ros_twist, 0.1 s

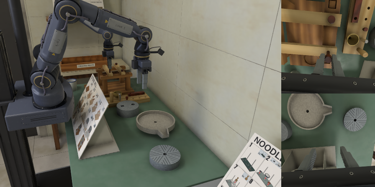R 472 -328 322, 0 0 -100, 0 -100 0, 59. L 460 282 222, 0 0 -100, -1 -100 0, 16. Base. Camera 114 -1280 726, 32 86 -41, 94 -34 1

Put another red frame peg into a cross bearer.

right_twist: {linear: {x: 0.000, y: 0.000, z: 0.000}, angular: {x: 0.00, y: 0.00, z: 0.00}}
right_gripper: {position: 0.059}
left_twist: {linear: {x: -0.003, y: 0.000, z: -0.025}, angular: {x: 0.00, y: 0.00, z: 0.00}}
left_gripper: {position: 0.000}
cmd_vel: {linear: {x: 0.000, y: 0.000}, angular: {z: 0.00}}
